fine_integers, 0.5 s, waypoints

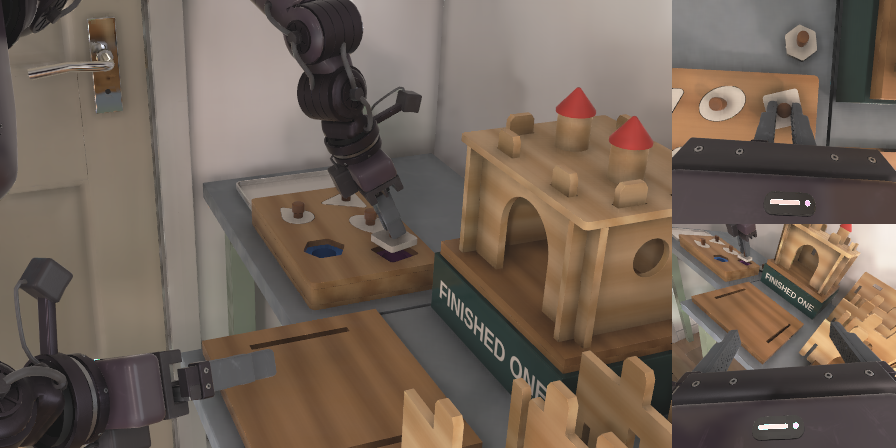R 391 -87 188, 44 85 -30, 85 -30 43, 110. L 455 441 80, 35 23 -91, 53 -85 -1, 17. Base. Camera 631 -692 629, -20 88 -43, 97 22 1
39146,-8683,18761,-16206,-15928,-15904,11000,45537,44114,8013,-28384,-8026,-6178,1671,0,0,0

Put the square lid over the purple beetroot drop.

39114,-8637,18768,-16197,-15935,-15915,11000,45618,43933,7163,-28421,-8005,-6235,1230,-1,1,1
